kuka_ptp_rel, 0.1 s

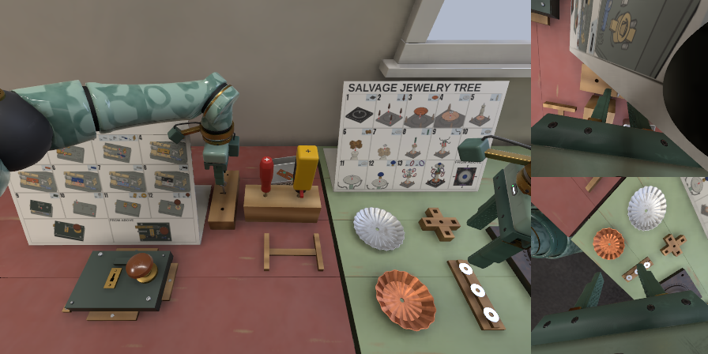R joints 114 81 -100 137 -121 111 -43, 341 -323 226, 0 1 -100, 89 -46 0, 60. L joints 98 16 -105 69 -117 94 -65, 577 111 115, 0 8 -100, 100 0 0, 30. Torso joints 291. Base. Head 0 48. Camera 164 0 565, 67 0 -74, 0 -100 0

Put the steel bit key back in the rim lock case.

L: PTP_REL {A1 -0.39, A2 -0.09, A3 0.00, A4 -0.22, A5 -0.13, A6 -0.24, A7 0.54}
